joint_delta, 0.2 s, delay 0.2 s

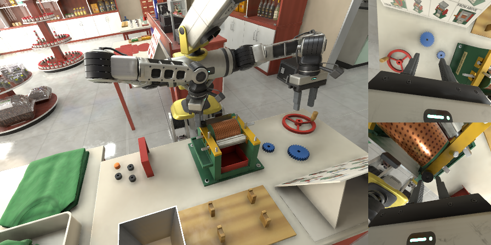R joints 125 25 -104 131 -63 73 36, 257 -60 198, -2 -2 -100, 88 -48 -1, 31. L joints 129 83 -107 128 -82 96 48, 342 326 234, 21 1 -98, 4 -100 0, 50. Torso joints 380. Base. Camera 810 -191 661, -77 10 -63, 21 97 -11

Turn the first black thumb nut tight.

R495463508473491489520498 L501500501501500501501500 B500500500
